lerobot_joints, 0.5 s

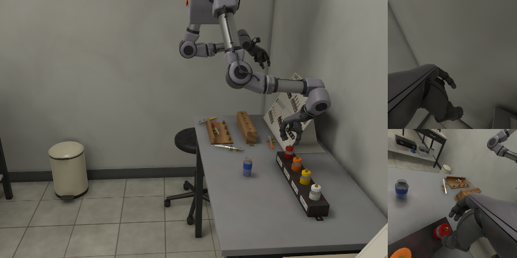R joints 3 31 82 59 -107 -123, 318 -421 132, 2 -4 -100, -54 84 -5, 44, tips 15 18 124, 23 76 125, 5 77 125, -11 40 66, -27 38 60. L joints -23 1 124 -14 -58 63, 388 300 253, 36 -30 -88, -64 -77 0, 28, tips 15 -17 125, 23 -76 126, 5 -43 74, -11 -40 66, -27 -38 59. Torso joints 718. Base. Camera -218 -1799 826, 9 91 -42, 100 -9 1
{"right_j1.pos": 2.8, "right_j2.pos": 31.0, "right_j3.pos": 82.2, "right_j4.pos": 59.0, "right_j5.pos": -106.6, "right_j6.pos": -123.2, "right_grip.pos": 46, "right_thumb_x.pos": 15.0, "right_thumb_y.pos": 17.6, "right_thumb_z.pos": 124.3, "right_index_x.pos": 23.1, "right_index_y.pos": 76.1, "right_index_z.pos": 125.4, "right_middle_x.pos": 5.0, "right_middle_y.pos": 76.5, "right_middle_z.pos": 125.1, "right_ring_x.pos": -11.3, "right_ring_y.pos": 40.0, "right_ring_z.pos": 66.1, "right_little_x.pos": -27.1, "right_little_y.pos": 37.7, "right_little_z.pos": 59.8, "left_j1.pos": -22.9, "left_j2.pos": 1.3, "left_j3.pos": 124.0, "left_j4.pos": -14.3, "left_j5.pos": -58.4, "left_j6.pos": 63.2, "left_grip.pos": 29, "left_thumb_x.pos": 15.3, "left_thumb_y.pos": -16.7, "left_thumb_z.pos": 124.6, "left_index_x.pos": 23.1, "left_index_y.pos": -75.9, "left_index_z.pos": 126.0, "left_middle_x.pos": 5.0, "left_middle_y.pos": -43.4, "left_middle_z.pos": 74.0, "left_ring_x.pos": -11.3, "left_ring_y.pos": -40.2, "left_ring_z.pos": 65.9, "left_little_x.pos": -27.1, "left_little_y.pos": -37.8, "left_little_z.pos": 59.1, "t1.pos": 717.8, "forward.pos": 0.0, "left.pos": 0.0, "turn_left.pos": 0.0}

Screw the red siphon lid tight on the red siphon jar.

{"right_j1.pos": 7.1, "right_j2.pos": 27.9, "right_j3.pos": 69.8, "right_j4.pos": 56.6, "right_j5.pos": -103.0, "right_j6.pos": -128.7, "right_grip.pos": 45, "right_thumb_x.pos": 14.9, "right_thumb_y.pos": 17.5, "right_thumb_z.pos": 124.3, "right_index_x.pos": 23.2, "right_index_y.pos": 75.4, "right_index_z.pos": 125.4, "right_middle_x.pos": 5.0, "right_middle_y.pos": 76.7, "right_middle_z.pos": 125.1, "right_ring_x.pos": -11.3, "right_ring_y.pos": 40.5, "right_ring_z.pos": 65.9, "right_little_x.pos": -27.1, "right_little_y.pos": 37.7, "right_little_z.pos": 60.1, "left_j1.pos": -22.9, "left_j2.pos": 1.3, "left_j3.pos": 124.0, "left_j4.pos": -14.3, "left_j5.pos": -58.4, "left_j6.pos": 63.2, "left_grip.pos": 29, "left_thumb_x.pos": 15.2, "left_thumb_y.pos": -16.8, "left_thumb_z.pos": 124.6, "left_index_x.pos": 23.3, "left_index_y.pos": -76.3, "left_index_z.pos": 126.0, "left_middle_x.pos": 5.0, "left_middle_y.pos": -43.2, "left_middle_z.pos": 73.4, "left_ring_x.pos": -11.4, "left_ring_y.pos": -40.6, "left_ring_z.pos": 65.8, "left_little_x.pos": -27.1, "left_little_y.pos": -37.8, "left_little_z.pos": 59.2, "t1.pos": 717.8, "forward.pos": 0.0, "left.pos": 0.1, "turn_left.pos": 0.0}
